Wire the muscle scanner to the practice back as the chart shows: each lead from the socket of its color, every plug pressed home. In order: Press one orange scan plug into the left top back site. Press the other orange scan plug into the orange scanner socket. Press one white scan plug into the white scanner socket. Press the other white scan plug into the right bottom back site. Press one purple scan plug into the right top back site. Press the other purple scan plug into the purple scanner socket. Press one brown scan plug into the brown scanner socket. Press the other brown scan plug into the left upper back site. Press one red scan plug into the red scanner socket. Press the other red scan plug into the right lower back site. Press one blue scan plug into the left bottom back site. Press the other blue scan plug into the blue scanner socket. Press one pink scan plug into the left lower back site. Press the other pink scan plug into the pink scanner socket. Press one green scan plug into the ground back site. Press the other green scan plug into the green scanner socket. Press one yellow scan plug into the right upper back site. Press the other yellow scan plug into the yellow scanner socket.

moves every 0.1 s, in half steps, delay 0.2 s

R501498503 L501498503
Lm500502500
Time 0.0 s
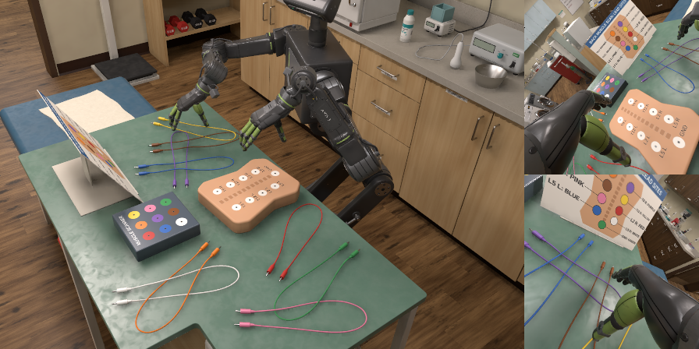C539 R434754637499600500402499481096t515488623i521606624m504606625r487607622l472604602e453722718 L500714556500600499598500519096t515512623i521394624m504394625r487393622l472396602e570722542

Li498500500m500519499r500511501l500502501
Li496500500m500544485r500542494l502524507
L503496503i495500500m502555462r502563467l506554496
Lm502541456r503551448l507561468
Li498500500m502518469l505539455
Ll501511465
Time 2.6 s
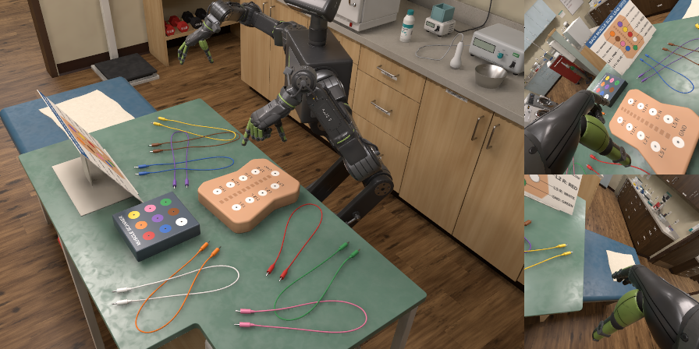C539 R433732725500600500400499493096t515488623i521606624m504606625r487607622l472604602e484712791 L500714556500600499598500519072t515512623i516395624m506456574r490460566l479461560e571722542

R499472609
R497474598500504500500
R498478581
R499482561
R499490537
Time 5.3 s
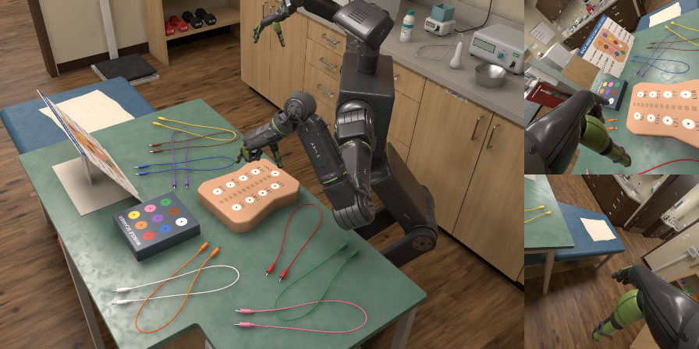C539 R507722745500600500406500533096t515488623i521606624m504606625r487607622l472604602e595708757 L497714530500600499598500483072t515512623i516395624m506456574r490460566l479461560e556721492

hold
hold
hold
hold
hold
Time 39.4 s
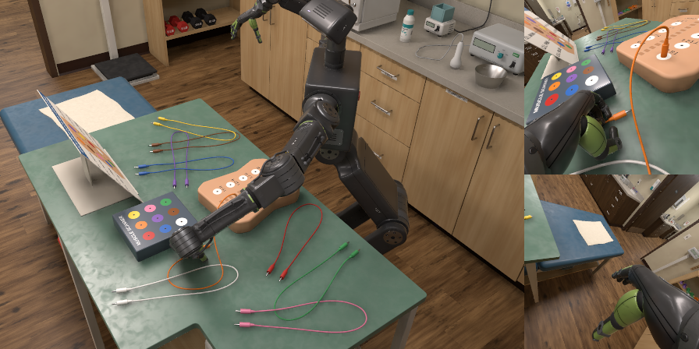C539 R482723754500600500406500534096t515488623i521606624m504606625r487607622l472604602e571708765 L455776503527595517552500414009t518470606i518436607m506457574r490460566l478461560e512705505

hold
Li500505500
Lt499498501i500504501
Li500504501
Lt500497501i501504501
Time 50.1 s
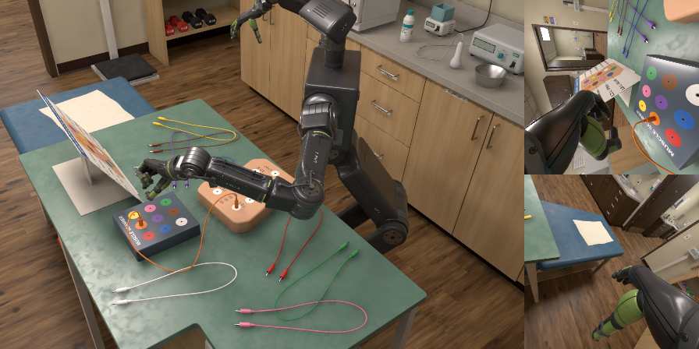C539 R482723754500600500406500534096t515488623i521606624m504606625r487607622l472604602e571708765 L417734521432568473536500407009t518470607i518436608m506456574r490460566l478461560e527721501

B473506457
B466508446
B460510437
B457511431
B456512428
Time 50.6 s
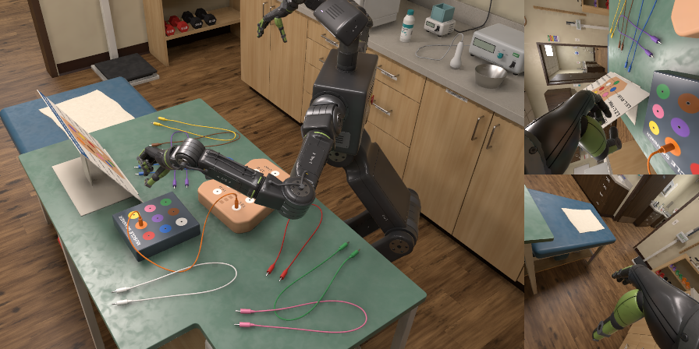C539 R515723759500600500412500548096t515488623i521606624m504606625r487607622l472604602e599708758 L414734538429568484522500402009t518470607i518436608m506456574r490460566l478461560e521722502

B457512429
B459511433
B463509440
B469507450
B476506461
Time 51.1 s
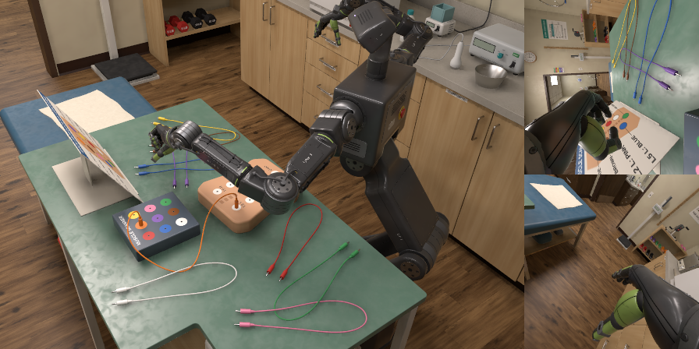C539 R572723755500600500428500569096t515488623i521606624m504606625r487607622l472604602e652708732 L417734568427568503495500400009t518470607i518436608m506456574r490460566l478461560e510721505

B484504475
B493501489
hold
hold
hold
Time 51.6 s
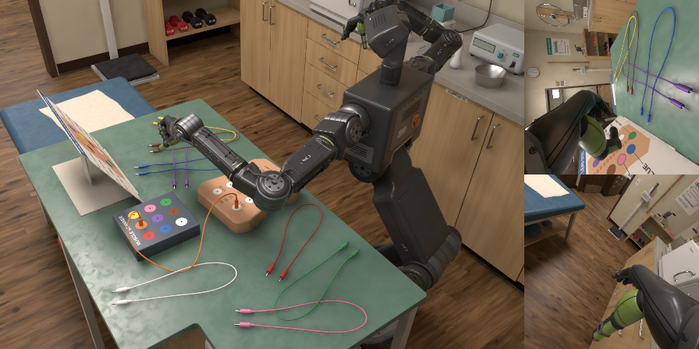C539 R593722749500600500435500576096t515488623i521606624m504606625r487607622l472604602e675708714 L420734580428568511485500401009t518470607i518436608m506456574r490460566l478460560e505721508

L503496499
hold
hold
hold
hold
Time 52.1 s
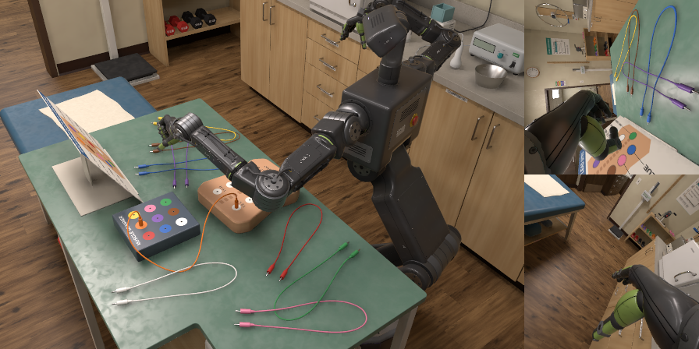C539 R593723749500600500435500576096t515488623i521606624m504606625r487607622l472604602e675708714 L420734580428568511485500401009t518470607i518436608m506456574r490460566l478460560e505721508

L498498475500488496500
L496498446500474491500
L496500428500462487500
L494500421500452485500
L494498422501448483500
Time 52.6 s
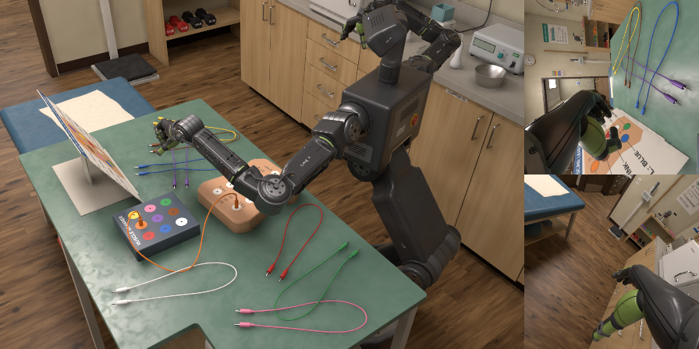C539 R593723750500600500435500576096t515488623i521606624m504606625r487607622l472604602e675708714 L419734572430572502498500400009t518470607i518436608m506456574r490460566l478460560e506724507

L493498429501448483500
L493498433503446484500
L494498436505446485500
L494498440507448485500
L495498443508448486500
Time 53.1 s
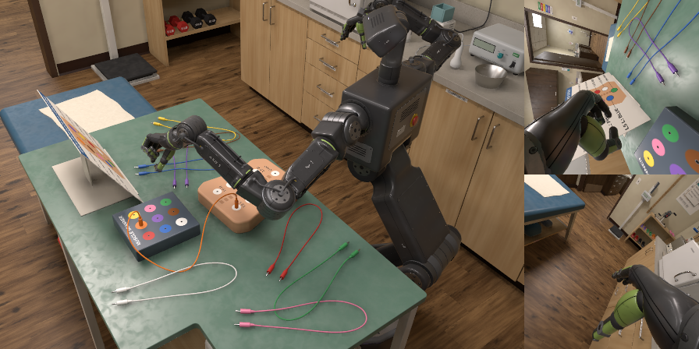C539 R593723749500600500435500576096t515488623i521606624m504606625r487607622l472604602e675708714 L418735551449582474546500411009t518470607i518436608m506456574r490460566l478460560e508728506

L497498444510448487500
L495498443511448490500
L496498446513448491500
L495498447513448491500
L497500448514448493500
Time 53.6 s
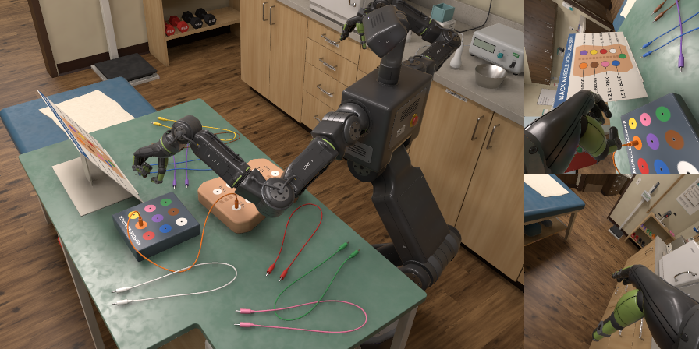C539 R593723749500600500435500576096t515488623i521606624m504606625r487607622l472604602e675708714 L417735534476590464583500444009t518470607i518436608m506456574r490460566l478460560e508726507

L497500448515448496500
L497500448515448496500e496484500
L496498450514448498500e496482500
L498500451515448500500e496486500
L498502451515450500500
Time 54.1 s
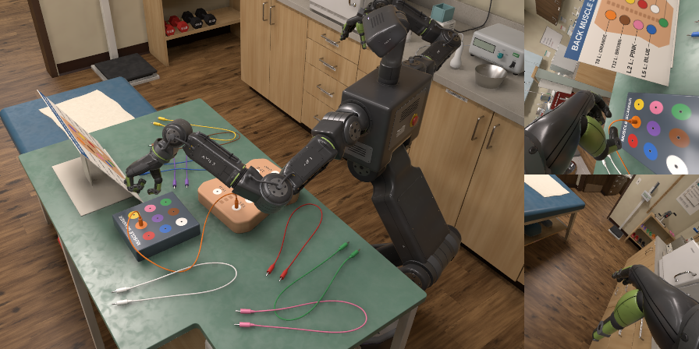C539 R593723749500600500435500576096t515488623i521606624m504606625r487607622l472604602e675708714 L417736520498596472600500491009t518470607i518436608m506456574r490460566l478460560e506722507

L497500448514450502500
L497500448515448505500
L499504449515448507500
L499504449514448508500
L499504449514448508500
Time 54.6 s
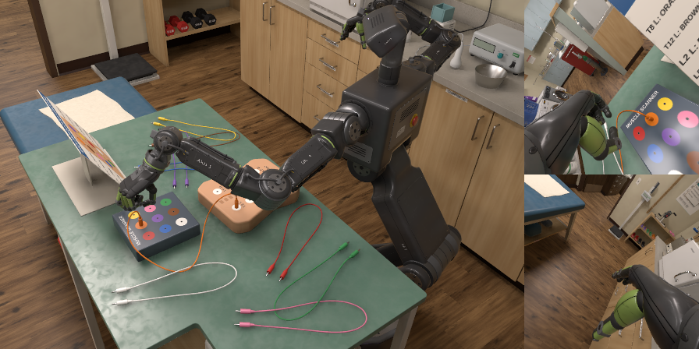C539 R593723749500600500435500576096t515488623i521606624m504606625r487607622l472604602e675708714 L416737506505599489592499540009t518470607i518436608m506456574r490460566l478460560e505719507

L499506449513448510500
L497508448510448511500
L498510446509448513500
L498512446509450515500
L498518446507450514500
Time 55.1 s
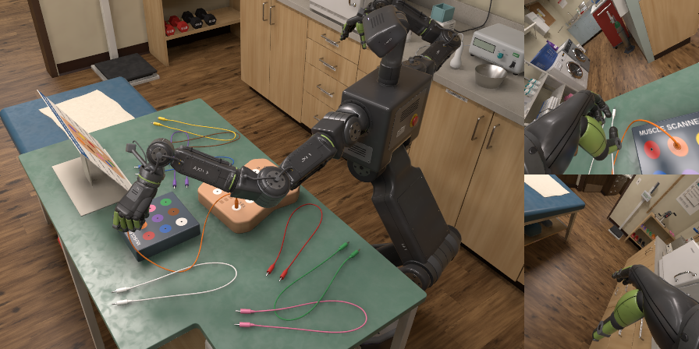C539 R593723749500600500435500576096t515488623i521606624m504606625r487607622l472604602e675708714 L415739492497600503561499579009t518470607i518436608m506456574r490460566l478460560e504717508

L499524449504448515500
L498534451503448517500
L499550460503448517500
L501560470501448518500
L501568478500452515500
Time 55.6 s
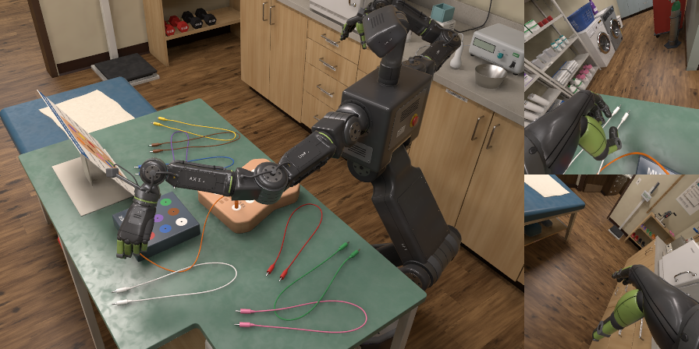C539 R593723749500600500435500576096t515488623i521606624m504606625r487607622l472604602e675708714 L414748477480598504517499599009t518470607i518436608m506456574r490460566l478460560e503715509

L501568483498458514500
L502556486498470510500
L502548495499484506500
L502526501501492503500
hold
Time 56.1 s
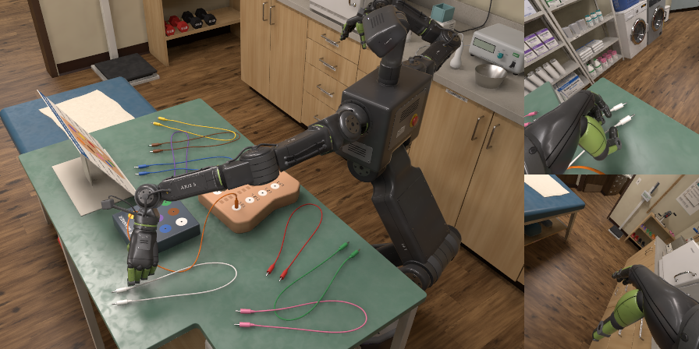C539 R593723749500600500435500576096t515488623i521606624m504606625r487607622l472604602e675708714 L413766472469595494480500598009t518470607i518436608m506456574r490460566l478461560e497705515

hold
hold
hold
L497504497498494499500
L494510495498490499500e462500551
L492510499497492501500e465502548
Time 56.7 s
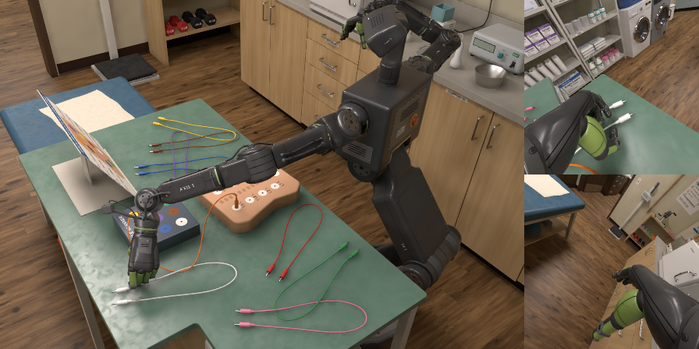C539 R593723749500600500435500576096t515488623i521606624m504606625r487607622l472604602e675708714 L413768472468595494478499598009t518470607i518436608m506456574r490460566l478461560e496705517

L500510496e479500528
L509514491e492500512
L510510493
L508504497
hold
